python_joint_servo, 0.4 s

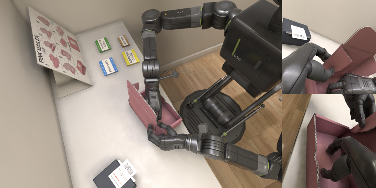R joints 87 41 -81 101 83 -56 -4, 519 -72 17, 1 0 -100, 46 89 0, 49, tips 16 17 124, 23 80 125, 6 82 125, -10 41 64, -21 40 58. L joints 54 33 -42 103 59 -39 74, 586 13 119, 4 -94 -34, -100 -4 -1, 12, tips 15 -37 123, 23 -64 125, 6 -64 124, -10 -42 58, -22 -41 52. Torso joints 182. Base. Camera 731 202 781, -23 -45 -86, -85 52 -5
right.servo_j([1.522, 0.712, -1.414, 1.770, 1.446, -0.970, -0.065])
right.gripper.move(0.049)
right.move_thumb(0.016, 0.017, 0.124)
right.move_index(0.023, 0.080, 0.125)
right.move_middle(0.006, 0.082, 0.125)
right.move_ring(-0.010, 0.041, 0.064)
right.move_little(-0.021, 0.040, 0.058)
left.servo_j([0.946, 0.574, -0.731, 1.793, 1.035, -0.677, 1.287])
left.gripper.move(0.012)
left.move_thumb(0.015, -0.037, 0.123)
left.move_index(0.023, -0.064, 0.125)
left.move_middle(0.006, -0.064, 0.124)
left.move_ring(-0.010, -0.042, 0.058)
left.move_little(-0.022, -0.041, 0.052)
torso.move(0.182)
base.move(0.000, 0.000, 0.000)

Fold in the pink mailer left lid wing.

right.servo_j([1.518, 0.718, -1.441, 1.769, 1.443, -0.944, -0.069])
right.gripper.move(0.056)
right.move_thumb(0.015, 0.012, 0.125)
right.move_index(0.024, 0.082, 0.126)
left.servo_j([0.928, 0.719, -0.715, 1.812, 1.229, -0.624, 1.168])
left.gripper.move(0.039)
left.move_thumb(0.015, -0.019, 0.124)
left.move_index(0.023, -0.076, 0.126)
left.move_middle(0.006, -0.076, 0.125)
left.move_ring(-0.010, -0.041, 0.064)
left.move_little(-0.021, -0.038, 0.056)
